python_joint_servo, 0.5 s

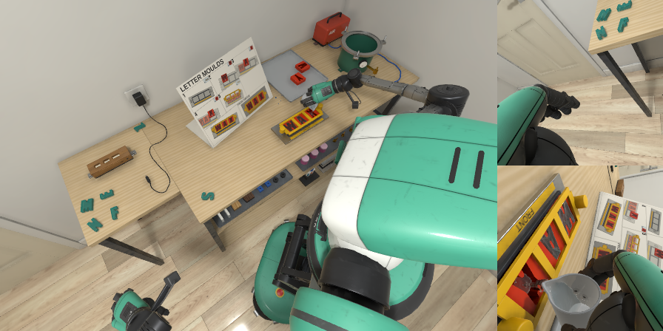R joints 98 131 -116 97 142 -42 -134, 255 -628 880, 49 -37 -79, 62 79 1, 38, tips 15 20 124, 24 73 125, 6 74 125, -10 43 56, -22 42 51. L joints 14 41 8 122 40 -91 16, 469 332 971, 0 0 -100, -100 0 0, 96, tips 15 12 123, 21 -106 124, 4 -106 125, -13 -107 122, -28 -104 102. Torso joints 275. Base. Camera 210 215 1713, 19 -44 -88, -93 -37 -1
right.servo_j([1.718, 2.288, -2.022, 1.693, 2.483, -0.725, -2.338])
right.gripper.move(0.038)
right.move_thumb(0.015, 0.020, 0.124)
right.move_index(0.024, 0.073, 0.125)
right.move_middle(0.006, 0.074, 0.125)
right.move_ring(-0.010, 0.043, 0.056)
right.move_little(-0.022, 0.042, 0.051)
left.servo_j([0.244, 0.723, 0.131, 2.136, 0.691, -1.591, 0.272])
left.gripper.move(0.096)
left.move_thumb(0.015, 0.012, 0.123)
left.move_index(0.021, -0.106, 0.124)
left.move_middle(0.004, -0.106, 0.125)
left.move_ring(-0.013, -0.107, 0.122)
left.move_little(-0.028, -0.104, 0.102)
torso.move(0.275)
base.move(0.000, 0.000, 0.000)

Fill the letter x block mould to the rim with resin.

right.servo_j([1.716, 2.288, -2.019, 1.694, 2.482, -0.726, -2.336])
right.gripper.move(0.023)
right.move_thumb(0.016, 0.030, 0.122)
right.move_index(0.023, 0.068, 0.124)
right.move_middle(0.006, 0.070, 0.124)
right.move_ring(-0.011, 0.044, 0.056)
